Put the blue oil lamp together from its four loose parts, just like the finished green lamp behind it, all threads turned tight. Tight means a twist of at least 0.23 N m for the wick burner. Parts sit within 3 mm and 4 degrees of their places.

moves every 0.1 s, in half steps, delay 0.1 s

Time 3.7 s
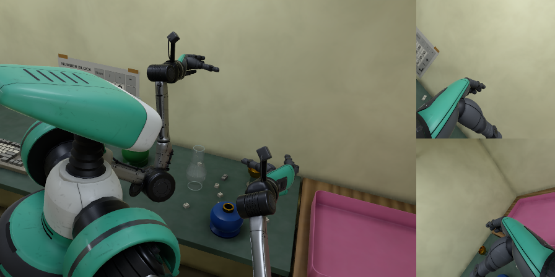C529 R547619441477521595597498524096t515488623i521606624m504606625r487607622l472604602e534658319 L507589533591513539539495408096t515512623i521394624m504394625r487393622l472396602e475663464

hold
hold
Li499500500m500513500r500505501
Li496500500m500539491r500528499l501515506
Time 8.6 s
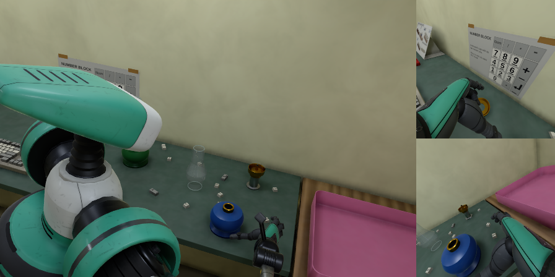C529 R550692457452550572584500555096t515464606i521630607m504630608r487631605l470623586e532667326 L399671578549576542566499424072t515512623i516395624m506457575r490459566l479461560e410690477

L441580525493494509500
L445580526
L456576525
L473564522
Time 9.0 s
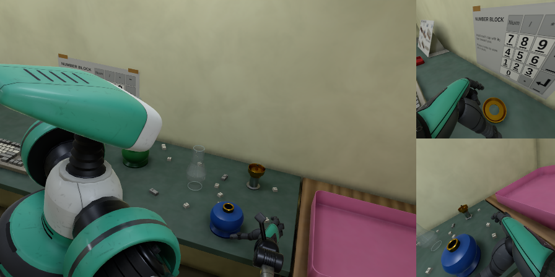C529 R550692457452550573584500555096t515464606i521630607m504630608r487631605l470623586e532667326 L386688584544581540568499427072t515512623i516395624m506457575r490459566l479461560e406690475

L489548518
L501528513
L507514506
L506506502
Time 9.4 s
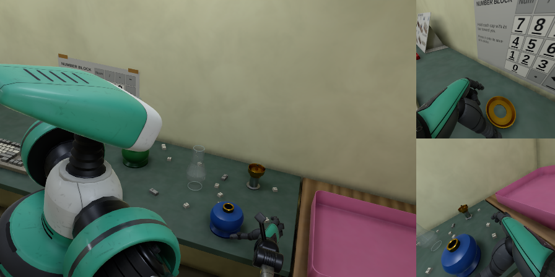C529 R550692457452550573584500555096t515464606i521630607m504630608r487631605l470623586e532667326 L382699588543581540568500427072t515512623i516395624m506457575r490459566l479461560e406690475

hold
hold
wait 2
L502498501
hold
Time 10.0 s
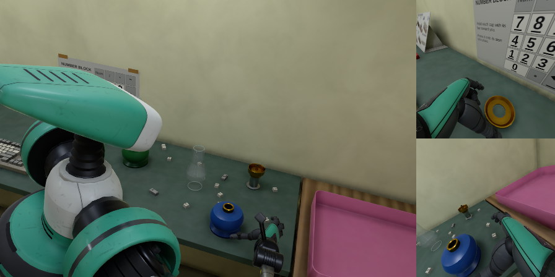C529 R550692457452550573584500555096t515464606i521630607m504630608r487631605l470623586e532667326 L383700588543581540568500427072t515512623i516395624m506457575r490459566l479461560e406690475

hold
L503506505
L510516509
L519526516
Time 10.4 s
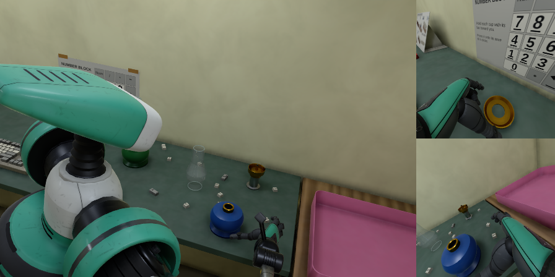C529 R550692456452550573584500555096t515464606i521630607m504630608r487631605l470623586e532667326 L383701589543581540568500427072t515512623i516395624m506457575r490459566l479461560e406690475

L523534521
L523538521499500502500
L520536518
L515526513
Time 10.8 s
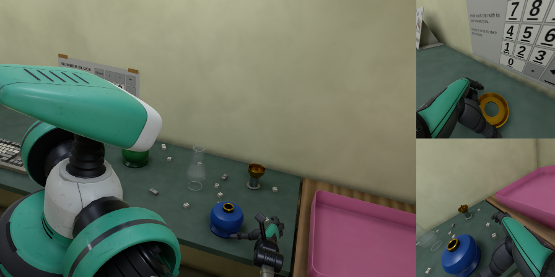C529 R550692457452550573584500555096t515464606i521630607m504630608r487631605l470623586e532667326 L388708593543581540568500427072t515512623i516395624m506457575r490459566l479461560e408690476

L509516507
L503506503
hold
L500500500
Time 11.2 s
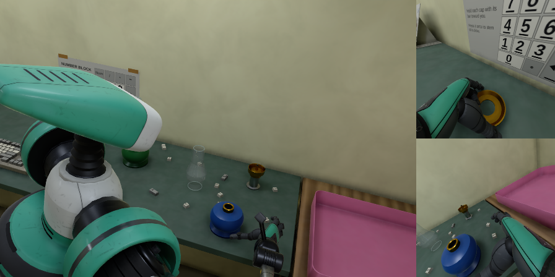C529 R550692457452550573584500555096t515464606i521630607m504630608r487631605l470623586e532667326 L390711595543581540568500427072t515512623i516395624m506457575r490459566l479461560e409690477

hold
Lt500497501i499507502
L498500499t500492501i499513501
L496500499t500489501i500515501
Lt500488500i500511500
Lt500495501i500503501m500500499l500500499
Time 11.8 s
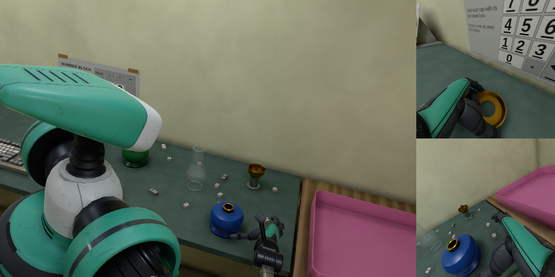C529 R550692457452550573584500555096t515464606i521630607m504630608r487631605l470623586e532667326 L389712594543581540569500427060t515506624i515405625m506457575r490459566l479461560e409690477

L498500499t500489503i501512503m500500497r500500497l500500498
Lt500482503i501522502l501500497
Lt500479503m500500497r500500497
L501498498i501521501m500500497r499500497l501499497
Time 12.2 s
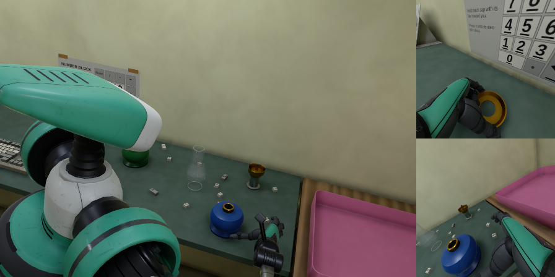C529 R550692457452550573584500555096t515464606i521630607m504630608r487631605l470623586e532667326 L389712594543581540569500427059t515505625i515405626m506457572r491460564l479461558e409690477

L500492500m500500497
L500482500m500500497r500500497l500500498
L501462498t501478502m500500497r500500497l500500498
L501444496
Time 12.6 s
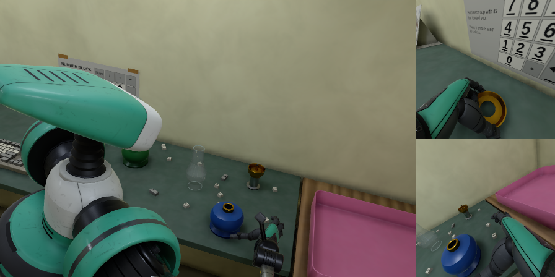C529 R550692457452550573584500555096t515464606i521630607m504630608r487631605l470623586e532667326 L389709594543581540569500427059t515505625i515406626m506456568r490460560l479461555e409689477

L508426488m500500497r500499497l500499498
L515414475
L523410461500508500500
L530410452501516498500m500499498r500499499l500499499
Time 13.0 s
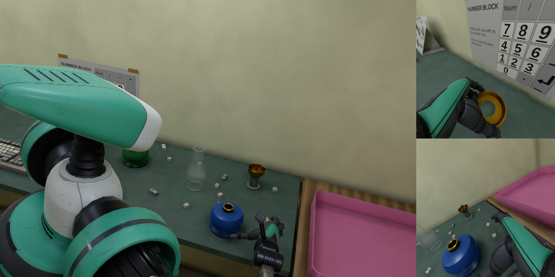C529 R550692457452550573584500555096t515464606i521630607m504630608r487631605l470623586e532667326 L391695591542581540569500427059t515505625i515405626m507456565r490459557l479460553e410689478

L534414445498522499500e484500498
L539418442498526499500
L543424441500528500500i500521501r499499499l500499499
L548428439501528498500
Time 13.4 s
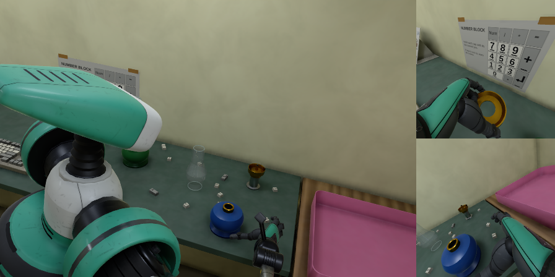C529 R550692457452550573584500555096t515464606i521630607m504630608r487631605l470623586e532667326 L400675578548581533556500417059t515505625i515405626m507455563r490458557l478459552e408689477

L551430435499530498500
L554434434498532499500
L558440433498532499500
L562442434500534500500e496490515
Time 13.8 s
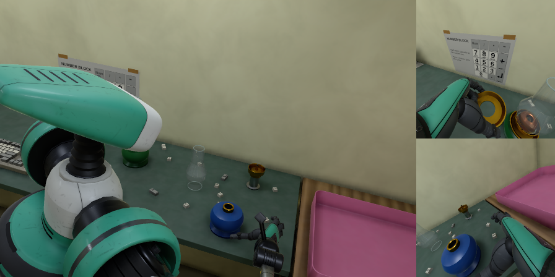C529 R550692457452550573584500555096t515464606i521630607m504630608r487631605l470623586e532667326 L411660563554581522537500407059t515505625i514405626m507455563r490457556l478458551e407688479

L564446435501534498500e472488511
L566450433499534498500e446486506
L569454432498536499500e436482505
L571458430500536500500e438478506
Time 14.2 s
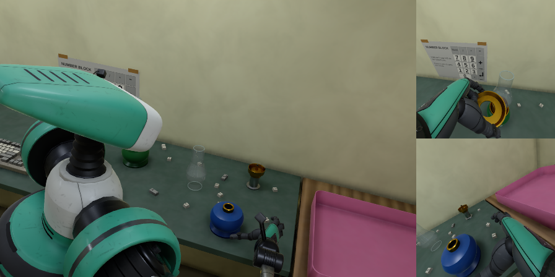C529 R550692457452550573584500555096t515464606i521630607m504630608r487631605l470623586e532667326 L425649548558581508513501401059t515505625i514405626m507455563r490457556l478458551e402686481

L577466432501536498500e441476504
L581470433499536498500e440470506
L582474436499538498500e439462510
L582478436501538498500e440456513
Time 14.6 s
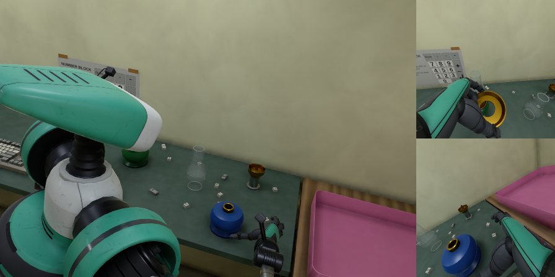C529 R550692457452550573584500555096t515464606i521630607m504630608r487631605l470623586e532667326 L440643535558581495491501400059t515505625i514405626m507455563r490457556l478458551e388681482

L585484434501536498500e448452517
L589490435499536498500e473458524
L590496438499536498500
L591502440499536498500
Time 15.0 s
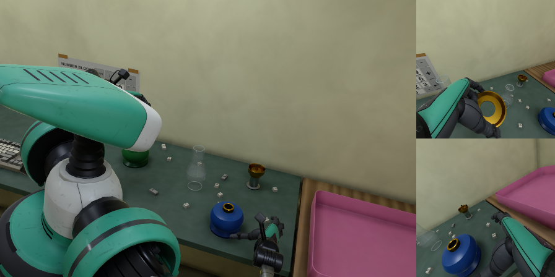C529 R550691456452550573584500555096t515464606i521630607m504630608r487631605l470623586e532667326 L460640518554581478462500408059t515505625i514405626m507455563r490457556l478458551e378671486

L593506441499534498500
L593510443501534498500e520470539
L594516445501534498500e522466541
L595522448501532498500e519456543
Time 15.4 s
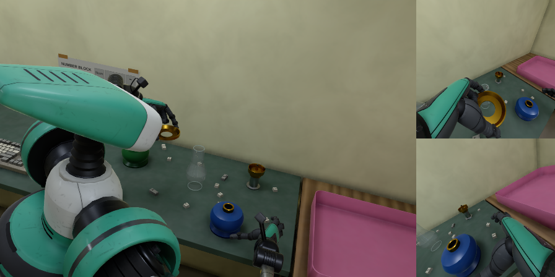C529 R550692457452550573584500555096t515464606i521630607m504630608r487631605l470623586e532667326 L480642505546582465439500420059t515505625i514405626m507455563r490457556l478458551e381664494

L595528450499532498500
L594532451499532498500
L591540457499528498500e548466538
L590544461499526498500e579522522
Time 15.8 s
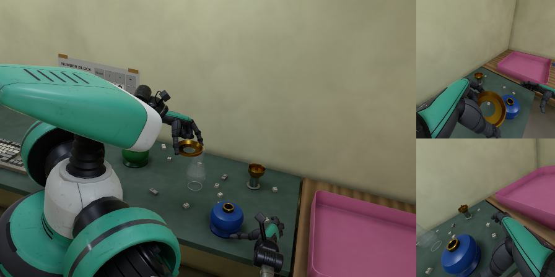C529 R550692457452550573584500555096t515464606i521630607m504630608r487631605l470623586e532667326 L499649494536582455422499437059t515505625i514405626m507455563r490457556l478458551e386651504

L592550461499526498500e596554506
L592554461501526498500
L587562464501524498500
L581568469501520498500
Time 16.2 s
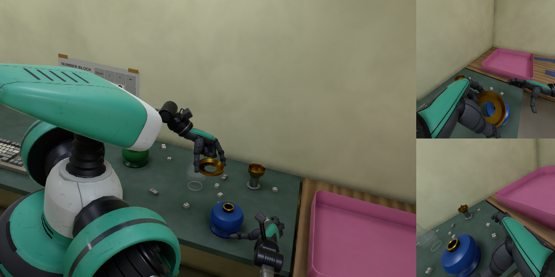C529 R550692457452550572584500555096t515464606i521630607m504630608r487631605l470623586e532666326 L518661486526581448411499454059t515505625i514405626m507455563r490457556l478458551e405659507

L573574475501512498500
L566578479
L548572484
L527560491
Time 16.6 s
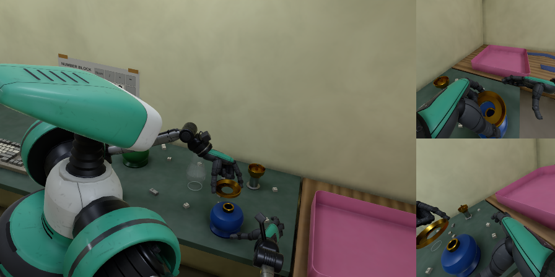C529 R550692457452550573584500555096t515464606i521630607m504630608r487631605l470623586e532666326 L533677480522581446408499461059t515505625i514405626m507455563r490457556l478458551e419667502

L511542497
L504524499
L502510501
hold
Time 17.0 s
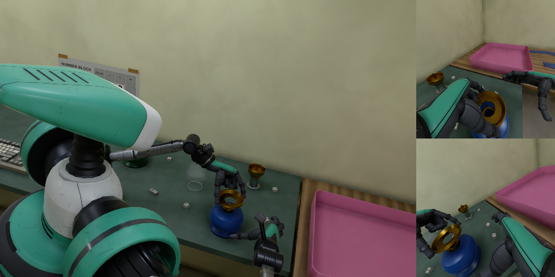C529 R550692457452550573584500555096t515464606i521630607m504630608r487631605l470623586e532666326 L535685480523581446408500461059t515505625i514405626m507455563r490457556l478458551e420671500

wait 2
L498500499
L497504497
L497506497
L497508495
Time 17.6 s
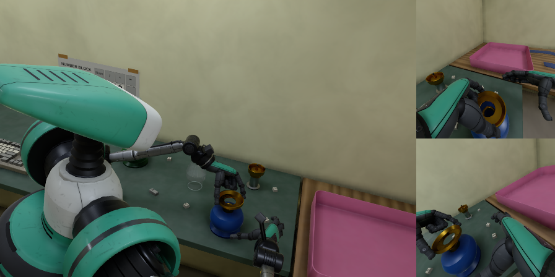C529 R550692457452550573584500555096t515464606i521630607m504630608r487631605l470623586e532666326 L535685479523581446408500460059t515505625i514405626m507455563r490457556l478458551e420671499

L497508495t500480502i502521501
L497508495
L497510495
L499510498
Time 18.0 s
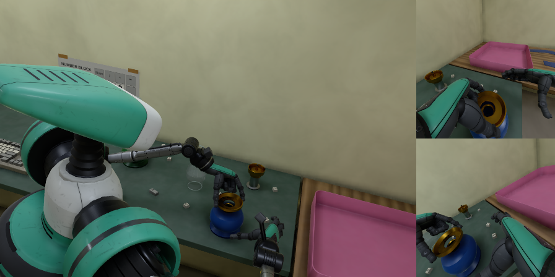C529 R550692457452550573584500555096t515464606i521630607m504630608r487631605l470623586e532666326 L534687479523581446408500460059t515505625i515405626m507455563r490457556l478458551e419672499

L500510500
L500510500
L500512500
L500512500
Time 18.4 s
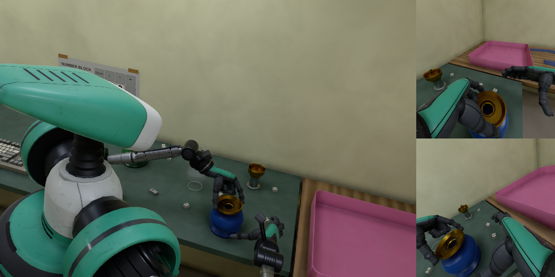C529 R550692457452550573584500555096t515464606i521630607m504630608r487631605l470623586e532666326 L534690478523581446408500460059t515505625i515405626m507455563r490457556l478458551e418672498

L500510500
L498508499
L498508499
L500506500
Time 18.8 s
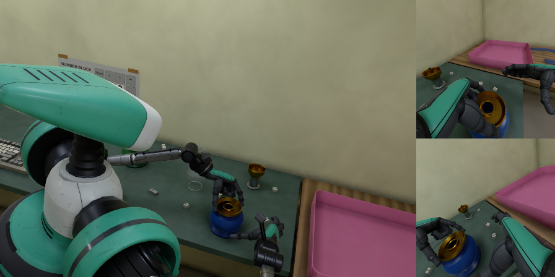C529 R550692457452550573584500555096t515464606i521630607m504630608r487631605l470623586e532666326 L534692478523581446408500460059t515505625i515405626m507455563r490457556l478458551e418673498

hold
hold
Lt501487502i500514501
Lt500497501i500503501
Lt500501500i500499500
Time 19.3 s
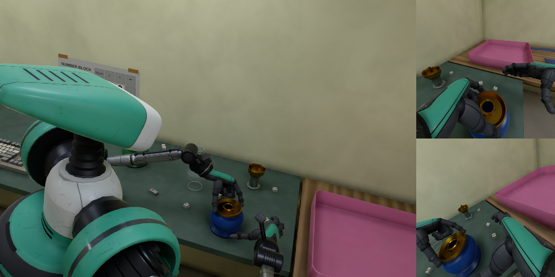C529 R550692457452550573584500555096t515464606i521630607m504630608r487631605l470623586e532666326 L534693478523581446408500460060t516506625i515405626m507455563r490457556l478458551e418673498

Lt499501500i500499500
Lt499501500i500499500
Lt500501500i500498500
L498490501t500503499i500492498m500501503r500501502l500501501
L496480505t500504499m500500506r501503503l501502505
L495460511t500503499m500500506r500502506l500501503
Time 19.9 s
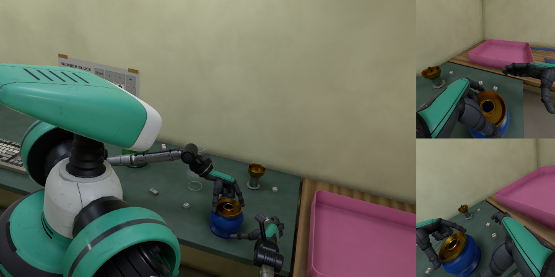C529 R550692457452550573584500555096t515464606i521630607m504630608r487631605l470623586e532666326 L534692478523581446408500460066t515509624i515400625m507456564r490458556l478458551e417673498

L497444520502498501500m500500506r500501504l501501505
L514440539509492505500i500499500m500501505r500500503l501501504
L536448558516486509500m500500504r500500502
L551460570520482512500r500500502l500501502
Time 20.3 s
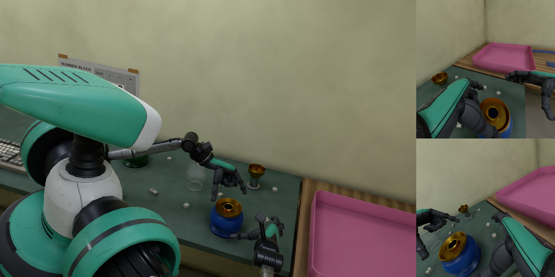C529 R550692457452550573584500555096t515464606i521630607m504630608r487631605l470623586e532666326 L534684482524582448409500459071t515512623i515395624m507456571r490460562l478460556e420669501

L557470578522478512500r500500502
L557478578523476513500r500500502l500500501
L555482578525476515500r500500502
L553482579524476517500
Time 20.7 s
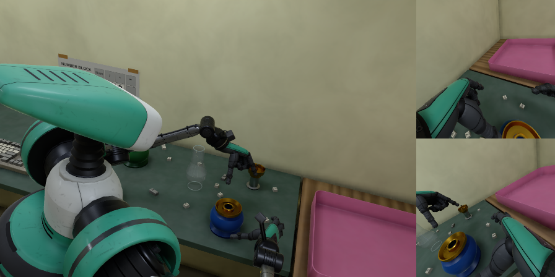C529 R550692457452550573584500555096t515464606i521630607m504630608r487631605l470623586e532666326 L545676498522591464416499446072t515512623i515394624m506456574r490460564l478461559e436662503

L552482581524476517500
L549480584522476517500
L547480586522476519500
L542482586520478518500
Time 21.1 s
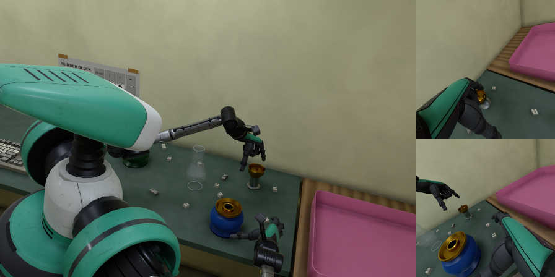C529 R550692457452550573584500555096t515464606i521630607m504630608r487631605l470623586e532666326 L557672519513598485428499431072t515512623i515394624m506456574r490460566l478461559e452651500

L539484583519480516500
L527498566513486512500
L516512546510490509500
L507520527
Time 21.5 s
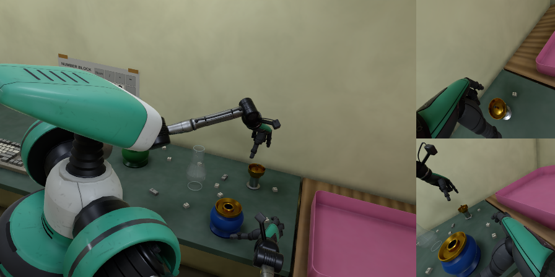C529 R550692457452550573584500555096t515464606i521630607m504630608r487631605l470623586e532666326 L565669537502600497438499422072t515512623i515394624m506456574r490460566l478461559e469636492

L504518509
hold
L500504500
hold
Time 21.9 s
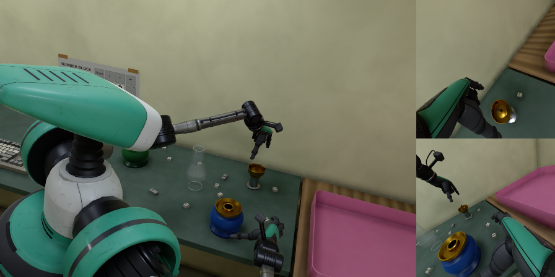C529 R550692457452550573584500555096t515464606i521630607m504630608r487631605l470623586e532666326 L566673540500600500440500420072t515512623i515394624m506456574r490460566l478461559e472633489

hold
hold
Li501500500m500501504
Li504500500m499497520
Li507499500m498476541
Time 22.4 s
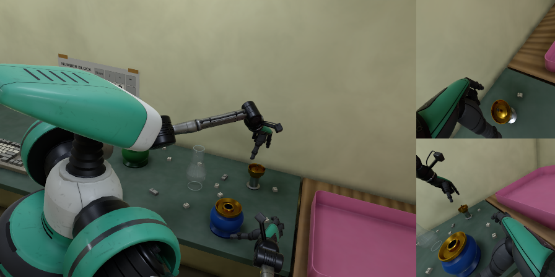C529 R550692457452550573584500555096t515464606i521630607m504630608r487631605l470623586e532666326 L566673541500600500440500420071t515512623i515395624m506456575r490460566l478461559e472633489

Li507499500m499453543
Lm500450528
Lm502461509
Lm501479501
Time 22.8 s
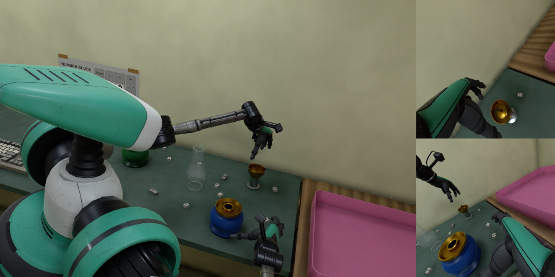C529 R550692457452550573584500555096t515464606i521630607m504630608r487631605l470623586e532666326 L566673541500600500440500420093t515512623i523394624m505414624r490460566l478461559e472633489

hold
hold
hold
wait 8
L500508500t500493501i500507501m500505500
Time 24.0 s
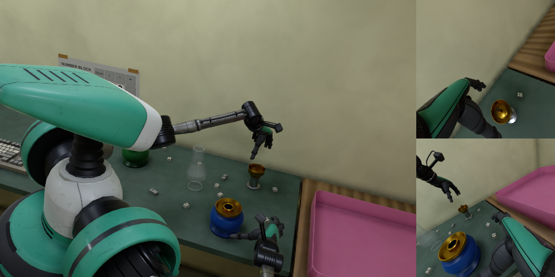C529 R550692457452550573584500555096t515464606i521630607m504630608r487631605l470623586e532666326 L566673541500600500440500420096t515512623i524394624m506393625r490460566l478461559e472633489

L500520500
L499540502m500505500
L499554504m500503500
L499560502
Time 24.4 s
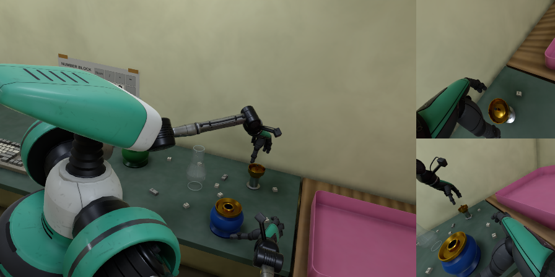C529 R550692456452550573584500555096t515464606i521630607m504630608r487631605l470623586e532666326 L566679541500600500440500420090t515505624i523401625m506399625r490460566l478461559e472635489

L501556502
L500550500
L500540500
L500528500
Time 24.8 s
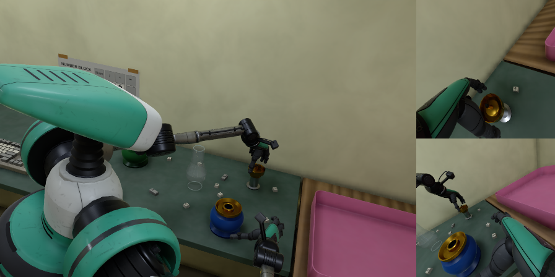C529 R550692457452550573584500555096t515464606i521630607m504630608r487631605l470623586e532666326 L566691541500600500440500420090t515505624i523401625m506400625r490460566l478461559e473639486

L501516498
hold
hold
hold
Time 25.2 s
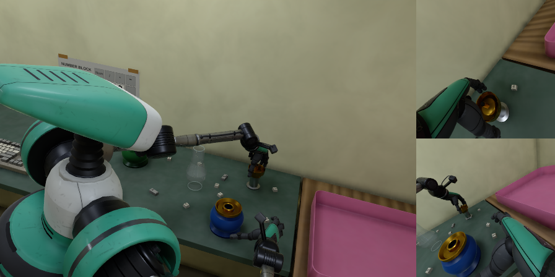C529 R550692457452550573584500555096t515464606i521630607m504630608r487631605l470623586e532666326 L566694541500600500440500420090t515505624i523401625m506400625r490460566l478461559e474640485

R497500503t500503504i500498503m500498503r500495504l501498502 L499500502t500492500i500507500m501506500
R492500508t500504504i500497502m500498501 Lt500487500i500513500m501511500
R485502517t500501501i500498502m500498502r500498502 Lt500487500i500513500m500512500
R477504523t500502501i500497502m500498501r500499501 Lt500487500i500513500m500512500
R474508528t500509506i500493504m500496502 Lt500488500i500512500m500512500
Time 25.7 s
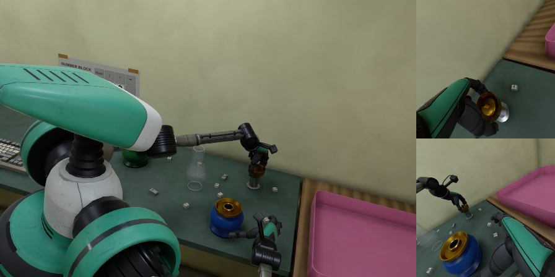C529 R549692458452550573584500555096t515467609i521627609m504628610r487627608l471619590e531668327 L566694541500600500440500420067t515494624i523413625m507410625r490460566l478461559e474639485

R470510533t500502501i500499501m500499500l499503497 Lt500498500i500501500m500501500
R471514536t500507504i500496502m500497501 Lt501486500i499504500m500503499r500499499l501500499
R475514537t500496498i500502499m500500501 Lt502474497i499509499m499508498r500500497l501500497
R475514537t500501501i500499500m500501500 Lt502467495i499515499m499513497
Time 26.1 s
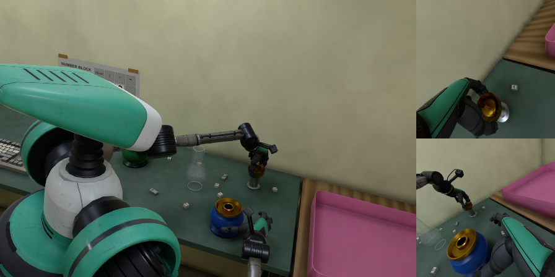C529 R543694465452550573584500555096t515471612i521624612m504626611r487626608l471621588e529674333 L566694541500600500440500420063t515493624i524415625m507414626r490460566l479461559e474639485

R475514537t500506504i500497502m500499501 Lt502469495m500514498r500500497l501500497
R476514535t500497498i500502499m500500501 L498490499i499517499m500515498r500500497
R476514533i500503499 L498480499m500515497r500500497l500500498
R480512528m500501500 L498464499r500500497l500500498
